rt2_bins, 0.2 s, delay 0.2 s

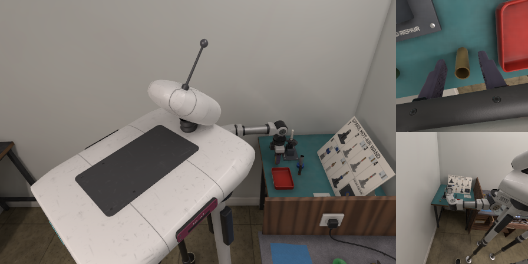R 803 27 44, 0 0 -100, -76 -65 0, 48. Base. Camera -225 -500 1154, 51 60 -62, 70 -71 -11

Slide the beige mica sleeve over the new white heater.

0 128 128 128 128 128 128 229 128 128 128
